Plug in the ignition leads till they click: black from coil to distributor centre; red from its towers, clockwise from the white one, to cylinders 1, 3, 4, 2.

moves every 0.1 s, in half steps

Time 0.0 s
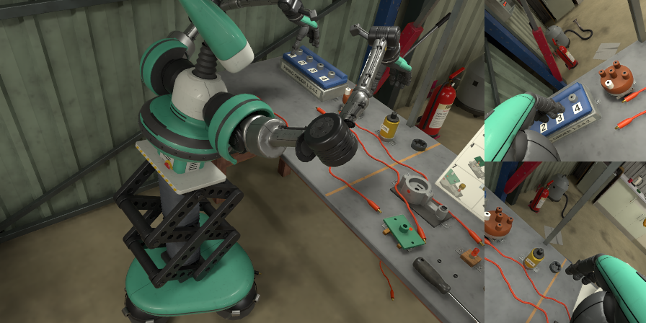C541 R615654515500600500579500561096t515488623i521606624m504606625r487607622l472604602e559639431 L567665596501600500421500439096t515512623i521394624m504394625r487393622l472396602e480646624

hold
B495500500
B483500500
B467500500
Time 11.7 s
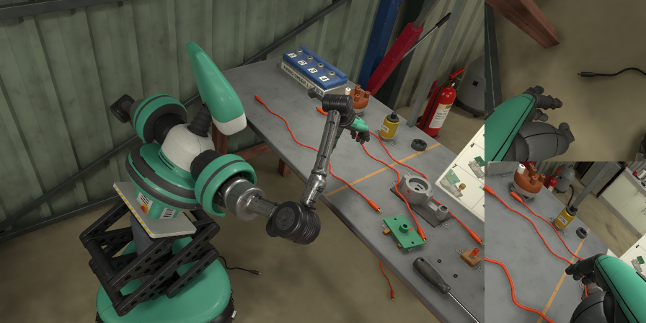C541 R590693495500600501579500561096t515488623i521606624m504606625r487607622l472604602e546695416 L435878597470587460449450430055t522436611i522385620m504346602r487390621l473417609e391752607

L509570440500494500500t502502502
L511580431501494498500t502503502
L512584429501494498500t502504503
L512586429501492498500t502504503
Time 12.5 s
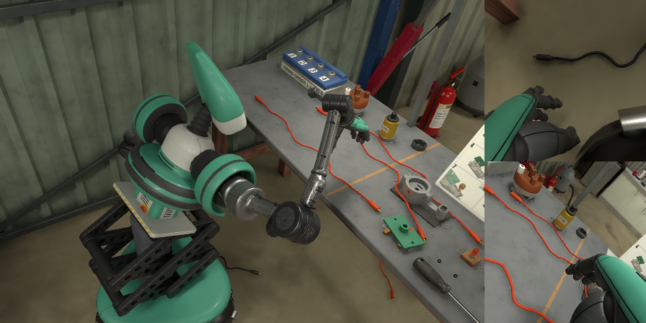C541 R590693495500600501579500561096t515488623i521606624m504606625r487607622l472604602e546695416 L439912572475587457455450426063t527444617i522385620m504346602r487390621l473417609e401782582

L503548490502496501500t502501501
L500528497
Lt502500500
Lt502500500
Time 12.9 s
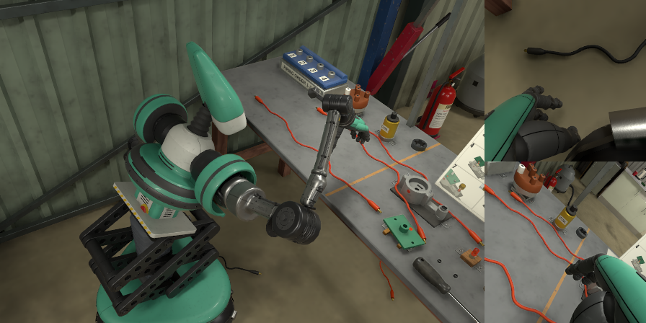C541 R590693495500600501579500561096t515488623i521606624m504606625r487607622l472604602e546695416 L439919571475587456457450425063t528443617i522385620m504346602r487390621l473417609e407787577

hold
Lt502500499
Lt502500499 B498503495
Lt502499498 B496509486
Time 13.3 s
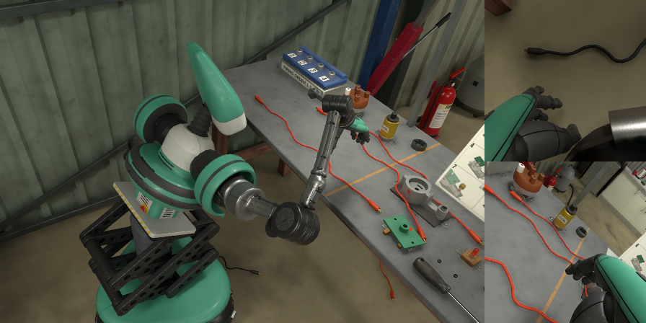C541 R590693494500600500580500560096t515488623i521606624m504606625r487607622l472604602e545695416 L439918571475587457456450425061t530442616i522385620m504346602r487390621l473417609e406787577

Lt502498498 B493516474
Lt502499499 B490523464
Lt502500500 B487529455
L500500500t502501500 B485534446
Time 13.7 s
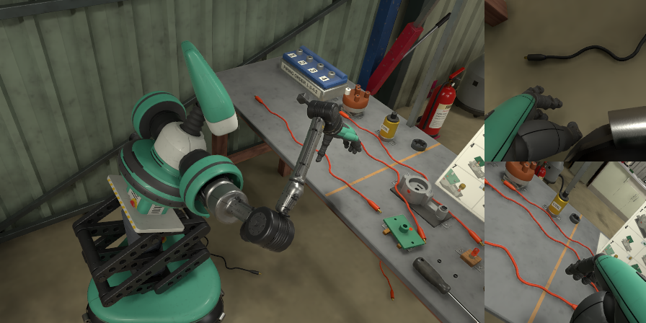C541 R579693482500600501586500551096t515488623i521606624m504606625r487607622l472604602e529695411 L438918576470587460448450431059t533440614i522385620m504346602r487390621l473417609e407787585

Lt502502501 B483538438
Lt502502501 B482543432
Lt502502501 B481546427
Lt503503501 B480549422
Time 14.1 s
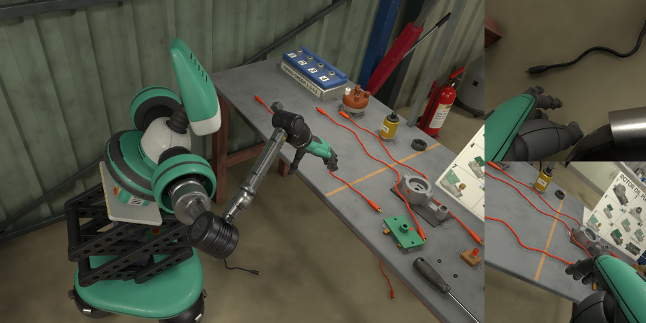C541 R557693464500600500595500532096t515488623i521606624m504606625r487607622l472604602e495695405 L439919585463587467435450443060t534441614i522385620m504346602r487390621l473417609e409787599

B479551420
B479552418
Lt502502501 B479552419
Lt502502501 B480551420
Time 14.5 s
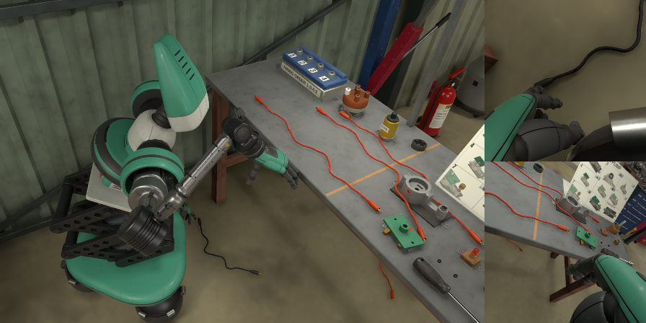C541 R528693450501600500600499509096t515488623i521606624m504606625r487607622l472604602e453695407 L441918596456587477423450460061t536441615i522385620m504346602r487390621l473417609e416787616

Lt502502501 B480549423
Lt503502501 B481545427
B482541433
Lt503502501 B484537440
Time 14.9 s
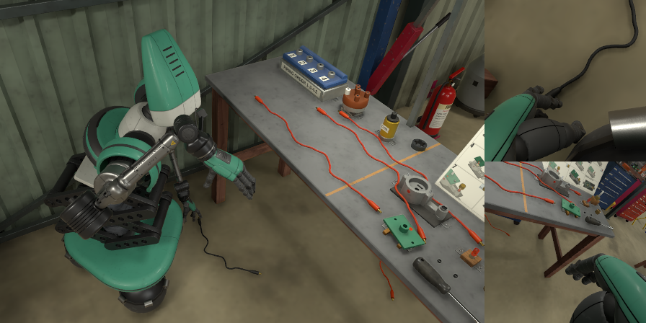C541 R500693443501600500599499488096t515488623i521606624m504606625r487607622l472604602e416695417 L446918604452587487416450477061t539442615i522385620m504346602r487390621l473417609e426787630

B486533448
Lt503502500 B488527458
B491521467
Lt502501499 B494514477
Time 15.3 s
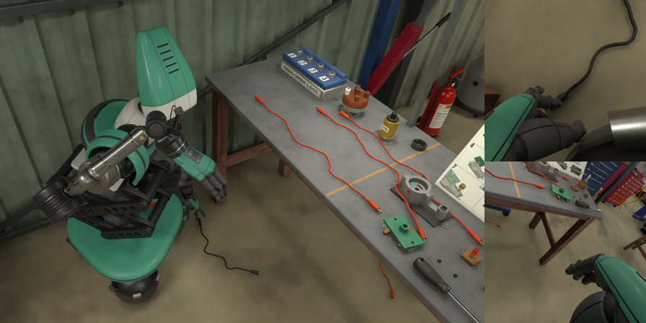C541 R484693443501600500597499476096t515488623i521606624m504606625r487607622l472604602e396695428 L449919608451587492414450487061t541442615i522385620m504346602r487390621l473417609e433787637

Lt502500499 B496507487
hold
Lt502500499
Lt502500500
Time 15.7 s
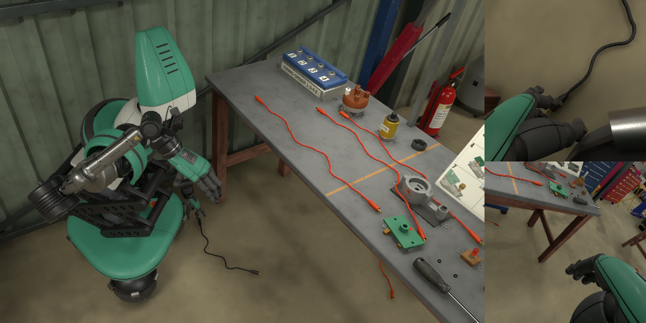C541 R482693442501600500597499475096t515488623i521606624m504606625r487607622l472604602e392695429 L450918608451587493414450488060t542441613i522385620m504346602r487390621l473417609e435787638

Lt502501500
Lt502501500
Lt503502501
hold
Lt503502501
hold
Lt503502500
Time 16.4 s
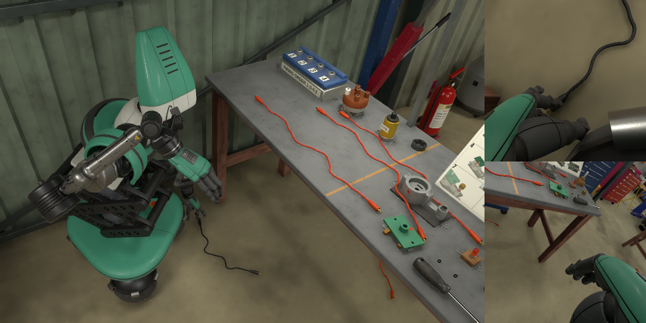C541 R482693442501600500597500475096t515488623i521606624m504606625r487607622l472604602e392695430 L450919608451587493414450488062t547443614i522385620m504346602r487390621l473417609e435787638

Lt503506502l502500500
Lt503505502e510498503
Le522498504
Lt502504501e528498506
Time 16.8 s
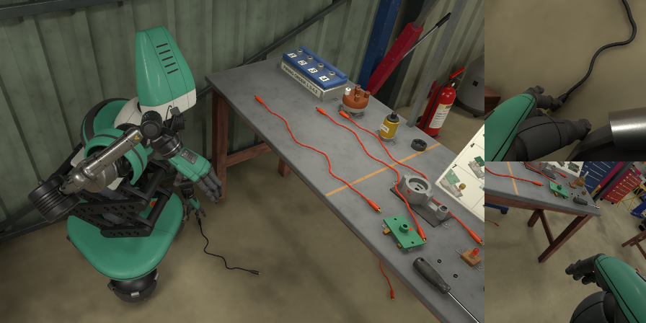C541 R482693442501600500597499475096t515488623i521606624m504606625r487607622l472604602e392695429 L450919608451587493414450488065t549446615i522385620m504346602r487390621l473417609e437786638

Le526498505
L497510500501504498500t502502500
L493526500500508497500t501500499
L490536500500508497500
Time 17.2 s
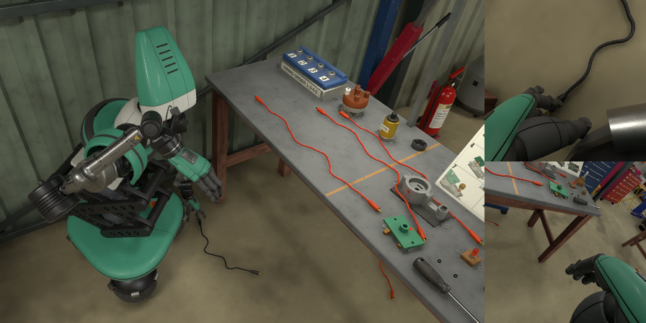C541 R482693442501600500597499475096t515488623i521606624m504606625r487607622l472604602e392695429 L449922608451587494413451491063t550444613i522385620m504346602r487390621l473417609e440787636

L493538500t501500499
L494534498t501501499
L496524499
L497512500t502501500
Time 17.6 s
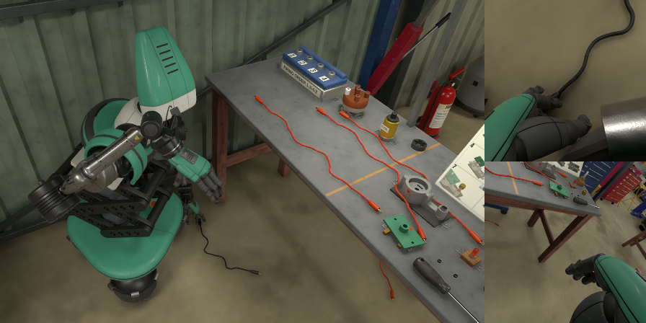C541 R482693442501600500597500475096t515488623i521606624m504606625r487607622l472604602e392695430 L449928609451587495413451492062t551442611i522385620m504346602r487390621l473417609e440792626

hold
L497502498t502502500
Lt503504501
Lt503504501
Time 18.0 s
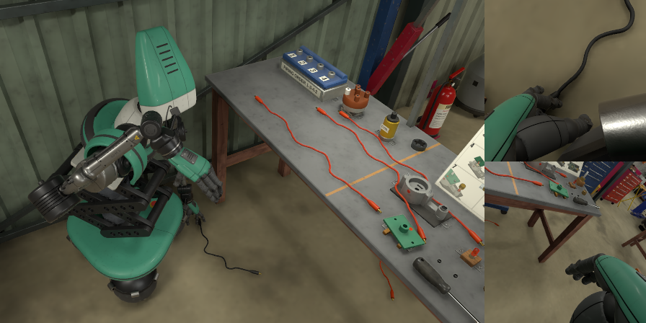C541 R482693442501600500597500475096t515488623i521606624m504606625r487607622l472604602e392695430 L449928609451587495413451492062t553443611i522385620m504346602r487390621l473417609e439792625

Le509500502
Lt503504501e516498502
Le520498500
Le521498498
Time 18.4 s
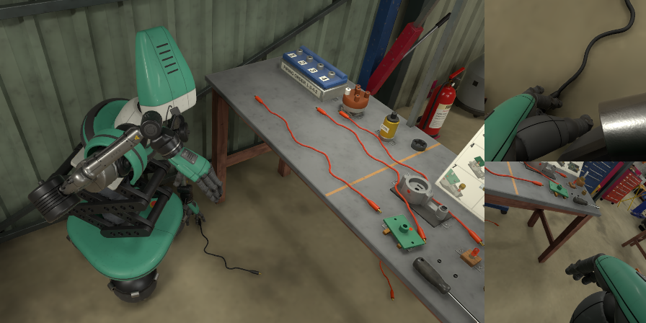C541 R482693442501600500597499475096t515488623i521606624m504606625r487607622l472604602e392695430 L448928609452587495413451492063t554444612i522385620m504346602r487390621l473417609e442792625

Le523498499
Le521498498
L500500500t502503501e522498497
Le523498492
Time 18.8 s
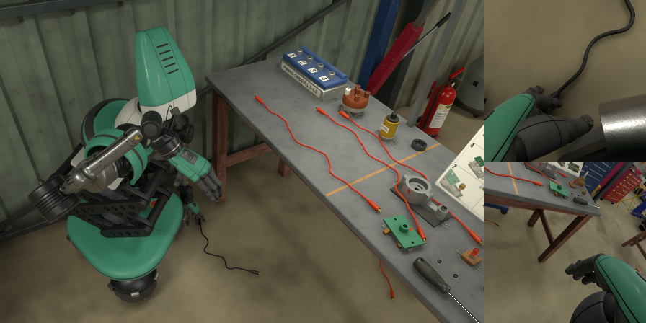C541 R482693442501600500597500475096t515488623i521606624m504606625r487607622l472604602e392695430 L448929609451587495413451492064t555445612i522385620m504346602r487390621l473417609e447792624

Le523498492
L501498498t502502500e523498489
Le521498488
Lt501501500e521498485
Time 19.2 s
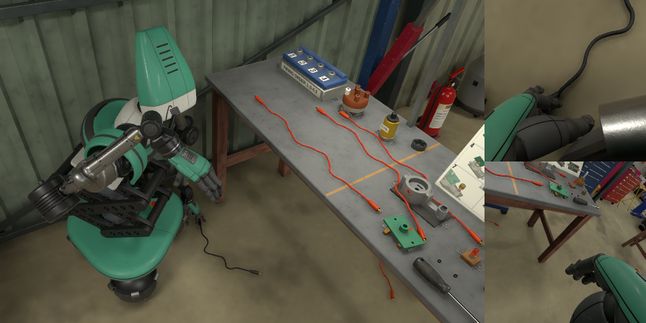C541 R482693442501600500597499475096t515488623i521606624m504606625r487607622l472604602e392695430 L448928608451587495413451492065t556446612i522385620m504346602r487390621l473417609e452791622

Lt501500499e519500484
L500502500e510502483
L500506500e499506482
L500508500t501499499e491506481
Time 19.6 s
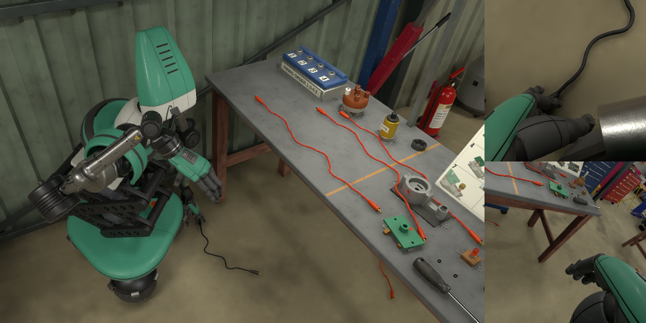C541 R482693442501600500597500475096t515488623i521606624m504606625r487607622l472604602e392695429 L448929608451587495413451492065t557445611i522385620m504346602r487390621l473417609e454792619

L500508500e489506485
L500504500500502497500e491504488
L500502500t501500500e495502494
L501500498500500500500t502501500
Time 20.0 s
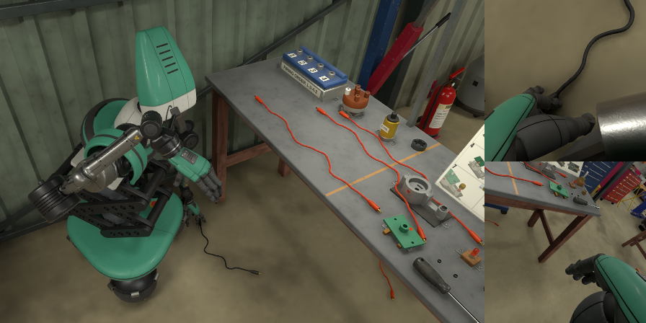C541 R482693442501600500597500475096t515488623i521606624m504606625r487607622l472604602e392695430 L448930608452588495413452493064t558445611i522385620m504346602r487390621l473417609e452793616

hold
L500500500t502502500
hold
Lm500501501
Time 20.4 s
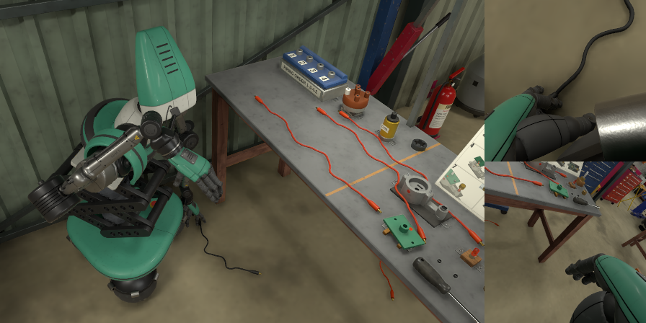C541 R482693442501600500597500475096t515488623i521606624m504606625r487607622l472604602e392695430 L448930608452587495413452492066t560447611i522385620m504346601r487390621l473417609e452793616

Lt501500500
Lm500501502
L502498501t501500500m500501502
L503494502t501501500m500502502
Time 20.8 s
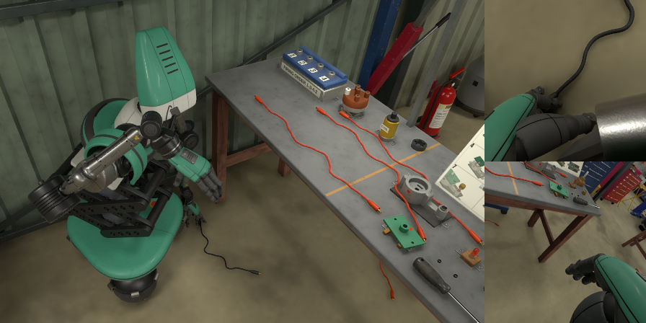C541 R482693442501600500597500475096t515488623i521606624m504606625r487607622l472604602e392695430 L449930608452588495413452492066t562447611i522385620m505347603r487390621l473417609e453793616

Lt501500500m500497497
Lt500499499m500497496
Lm500499499
Lt500499499
Lt500498499m500503503
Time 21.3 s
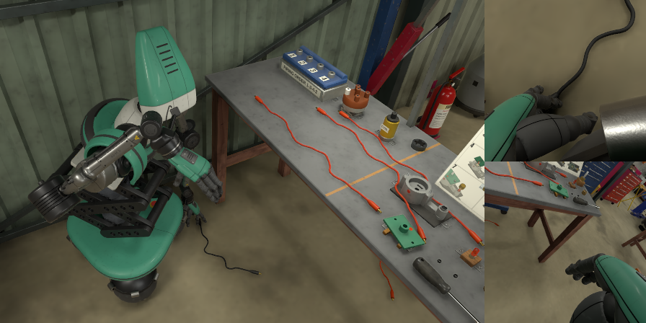C541 R482693442501600500597500475096t515488623i521606624m504606625r487607622l472604602e392695429 L449930609452587495413451492065t562446610i522385620m505346601r487390621l473417609e454792617

Lm499507507
Lt501499499m499507507
Lm499507507
Lm499507507
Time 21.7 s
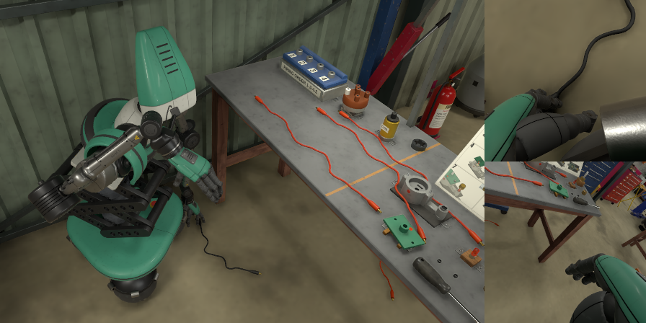C541 R482693442501600500597500475096t515488623i521606624m504606625r487607622l472604602e392695429 L449930609452587495413452492061t563444608i522385620m504353608r487390621l473417609e454792617

Lt501500500m499508507
Lm498508506
L499500502
Lt501501500
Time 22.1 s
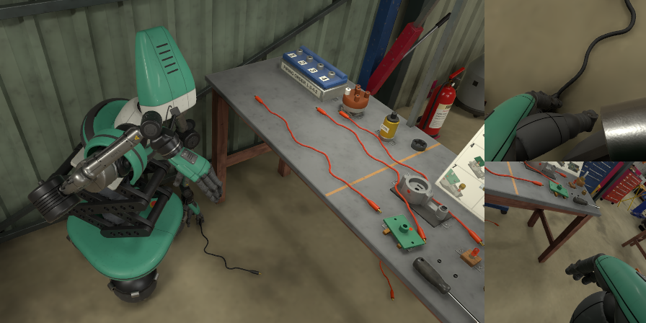C541 R482693442501600500597500475096t515488623i521606624m504606625r487607622l472604602e392695429 L449929609452588496412452493059t564445609i522385620m503357612r487390621l473417609e454792617

L497500500
hold
Lt501500499
hold
Lt500499499
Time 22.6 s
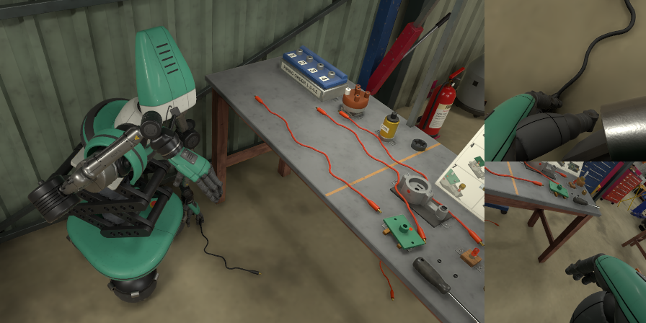C541 R482693442501600500597500475096t515488623i521606624m504606625r487607622l472604602e392695430 L449929609452588496412452493059t565445608i522385620m502358612r487390621l473417609e454792617

Lt500498499
L499498502
Le500498510
L500498500t501500500m500503503
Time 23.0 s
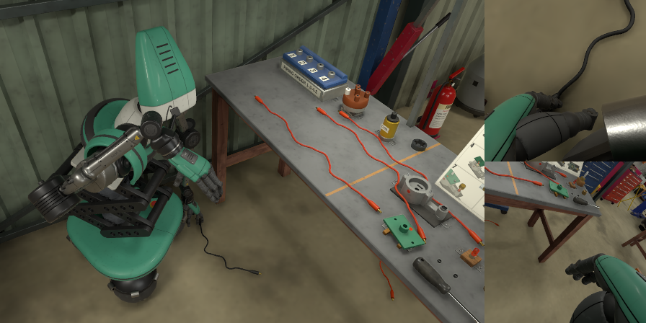C541 R482693442500600500597500475096t515488623i521606624m504606625r487607622l472604602e392695430 L449929609452588495413452492056t565443607i522385620m502359614r487390621l473417609e454792618

Lt502501500i501497498r500500499
hold
Lt502501500m500503502
Li500496498r500499500
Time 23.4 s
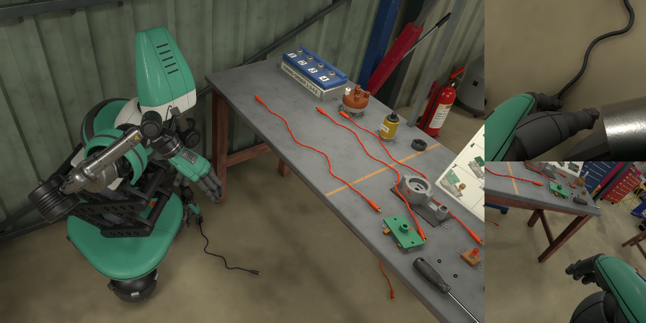C541 R482693442501600500597499475096t515488623i521606624m504606625r487607622l472604602e392695430 L449929609452588495413452492057t568445607i523386621m502360615r487391620l473417609e454792619

Lt501501499i500496498
Lt501501499
Lt501500499i499496498
Lt500498499r500498500
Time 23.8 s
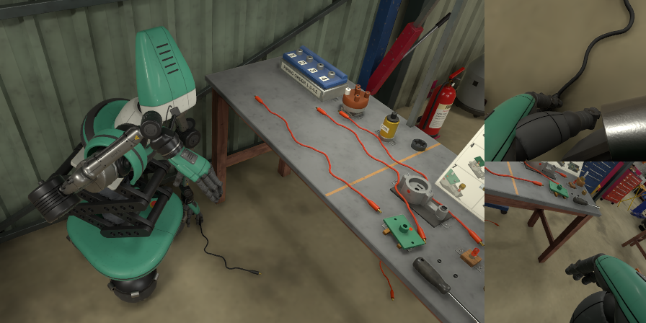C541 R482693442501600500597500475096t515488623i521606624m504606625r487607622l472604602e392695430 L449929609452588495413452493058t569445606i523385620m502360614r487391621l473417609e454792619

Li499496498m502505504r500497500
Li500496497m502508505r500496499
Lt500499499i500495497r500496498
Lm502508505r500497498
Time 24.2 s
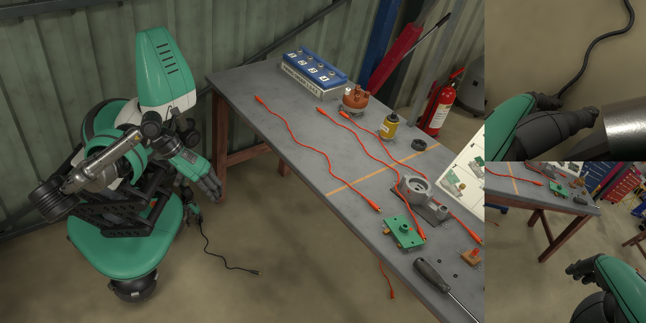C541 R482693442501600500597500475096t515488623i521606624m504606625r487607622l472604602e392695430 L449929609452588495413452492055t568443605i523386621m502361615r487391621l473417609e454792619

Lt501500499i500496498m501507505
Lr500497498
Lr499496497
Lt501500500i500495498r499495498
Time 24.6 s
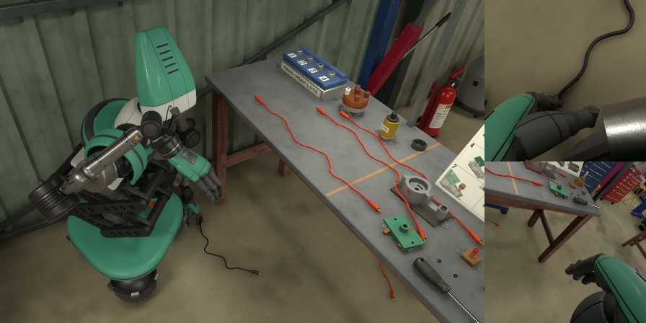C541 R482693442501600500597500475096t515488623i521606624m504606625r487607622l472604602e392695430 L449929609452588495413452492055t569443604i523386621m502361615r487391620l473417609e454792619

Li499494497
Lt501500500r500498500
Lt502501500i499494497
Li499493497r500499500
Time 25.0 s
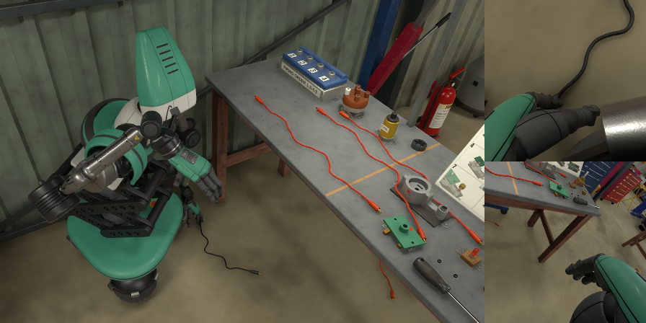C541 R482693442501600500597500475096t515488623i521606624m504606625r487607622l472604602e392695430 L449929609452588496413452492056t571444604i523385620m502361615r487391620l473417609e454792619

Li499494497r500500501
Lt501500499i498496498
Li498502501r500498500
Li498503502r500496499
